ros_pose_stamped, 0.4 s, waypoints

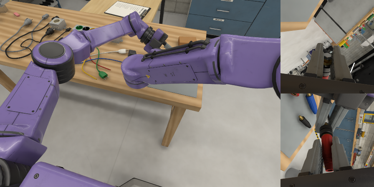R 570 29 181, 82 -38 -43, 46 1 89, 21. L 629 21 148, -16 -88 -45, 45 -47 76, 18. Camera 120 21 576, 56 16 -81, 28 -96 0
right_pose: {position: {x: 0.5703, y: 0.0291, z: 0.1811}, orientation: {x: 0.661, y: 0.525, z: 0.239, w: 0.480}}
right_gripper: {position: 0.0207}
left_pose: {position: {x: 0.6286, y: 0.0212, z: 0.1479}, orientation: {x: 0.836, y: 0.156, z: -0.189, w: 0.491}}
left_gripper: {position: 0.0179}

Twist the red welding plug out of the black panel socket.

right_pose: {position: {x: 0.5689, y: 0.0289, z: 0.1786}, orientation: {x: 0.563, y: 0.583, z: 0.211, w: 0.545}}
right_gripper: {position: 0.0000}
left_pose: {position: {x: 0.6285, y: 0.0209, z: 0.1479}, orientation: {x: 0.836, y: 0.156, z: -0.189, w: 0.491}}
left_gripper: {position: 0.0003}
